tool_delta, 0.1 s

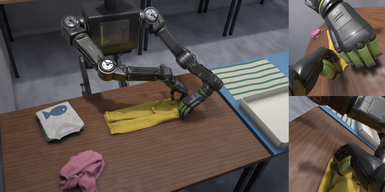R 251 1121 1208, -4 100 0, 96 4 27, 37, tips 15 21 124, 21 73 125, 4 73 125, -13 73 122, -28 76 110. L 286 1120 1107, -11 99 -4, 93 12 36, 36, tips 15 -22 125, 21 -72 125, 4 -72 125, -12 -73 122, -28 -75 109. Base. Camera 1138, 4 68 74, 100 -6 0

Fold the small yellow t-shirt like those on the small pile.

R500501502500500500501t500500500m500500500r500501500l500500500 L500500502500500500501t500501499i500500500m500500500r500500500l500500500 B500500500
